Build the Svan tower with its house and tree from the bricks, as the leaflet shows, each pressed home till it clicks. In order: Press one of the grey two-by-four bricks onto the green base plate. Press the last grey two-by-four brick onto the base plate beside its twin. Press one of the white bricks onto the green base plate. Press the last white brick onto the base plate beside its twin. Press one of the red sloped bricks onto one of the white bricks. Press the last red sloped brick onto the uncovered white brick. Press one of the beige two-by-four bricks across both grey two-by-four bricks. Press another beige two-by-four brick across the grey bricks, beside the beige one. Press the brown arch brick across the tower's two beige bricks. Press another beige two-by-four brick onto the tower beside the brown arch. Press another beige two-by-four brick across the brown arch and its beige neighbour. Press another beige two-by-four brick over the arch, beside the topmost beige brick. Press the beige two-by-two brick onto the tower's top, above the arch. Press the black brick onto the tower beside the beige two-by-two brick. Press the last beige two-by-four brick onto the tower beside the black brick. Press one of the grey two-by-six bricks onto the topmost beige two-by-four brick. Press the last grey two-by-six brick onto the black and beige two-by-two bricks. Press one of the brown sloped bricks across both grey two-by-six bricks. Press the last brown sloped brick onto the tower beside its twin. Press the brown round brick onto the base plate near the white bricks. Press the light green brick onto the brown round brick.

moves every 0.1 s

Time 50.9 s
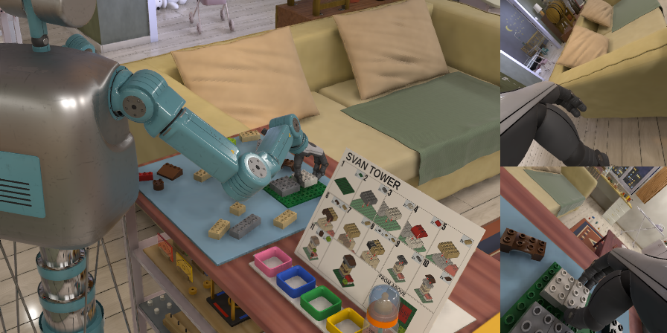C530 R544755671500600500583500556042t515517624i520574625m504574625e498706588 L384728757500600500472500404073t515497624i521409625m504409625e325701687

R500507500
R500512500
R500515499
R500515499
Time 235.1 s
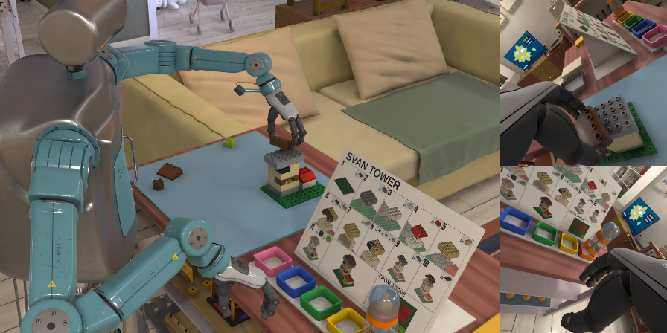C530 R498728499500600500600500508057t515510624i521583625m504583625e421695448 L525724670499600500424499565058t515489625i521417625m504416625e439674699

L509499493500517500500
L508499494500514500500
L507502495500511500500
L505503496500508500500
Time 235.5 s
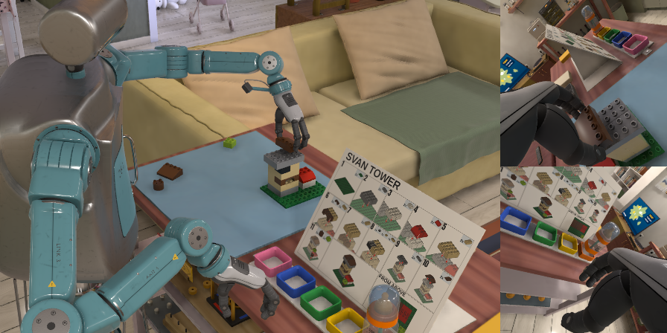C530 R498728499500600500600500508057t515510624i521583625m504583625e421695448 L529724667499600500439500580058t515489625i521417625m504416625e447675694

L502504498
L500503500e502497500
hold
hold
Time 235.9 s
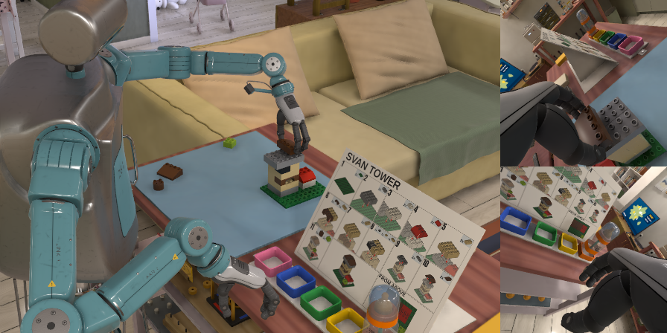C530 R498728499500600500600500508057t515510624i521583625m504583625e421695448 L529725666499600500442499582058t515489625i521417625m504416625e448675693

hold
L501504500500501499500
L502507500500502499500
L502507500500502499500
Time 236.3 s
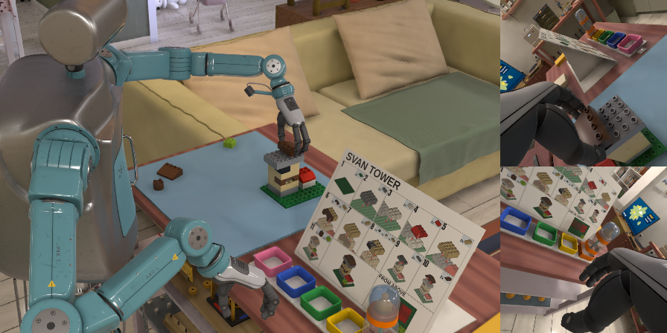C530 R498728499500600500600500508057t515510624i521583625m504583625e421695448 L530727667500600500444500583058t515489625i521417625m504416625e448676692

L501505500
L500503500
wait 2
L500500500
L499498499
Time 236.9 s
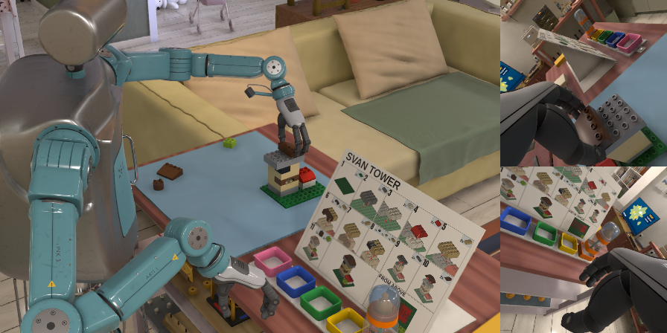C530 R498728499500600500600500508057t515510624i521583625m504583625e421695448 L530727667500600500444500583058t515489625i521417625m504416625e449676692

hold
hold
L500502500
L500504500
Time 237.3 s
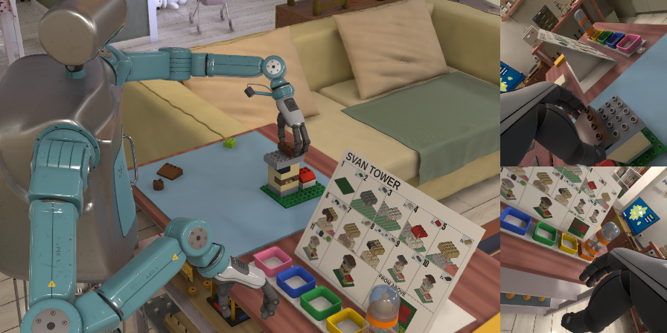C530 R498728499500600500600500508057t515510624i521583625m504583625e421695448 L530727666500600500444500583058t515489625i521417625m504416625e448676692

L499503499
L499502499
Lt503473495i499519497
L500502500
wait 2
Lt502486499i500510499m500504499
